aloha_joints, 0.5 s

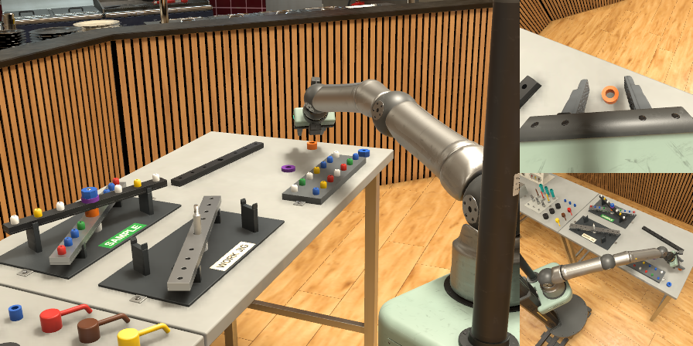R joints 20 74 19 29 -51 32 -139, 897 -290 855, 67 -42 -61, -53 -85 0, 53. Torso joints 408. Base. Camera -646 965 1422, 78 -54 -33, -58 -81 -4
[0.353, 1.290, 0.335, 0.508, -0.883, 0.565, -2.424, 0.48, 0.408, 0.000, 0.000, 0.000]

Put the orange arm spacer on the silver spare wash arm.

[0.352, 1.318, 0.327, 0.497, -0.887, 0.547, -2.416, 0.48, 0.408, 0.000, 0.000, 0.000]
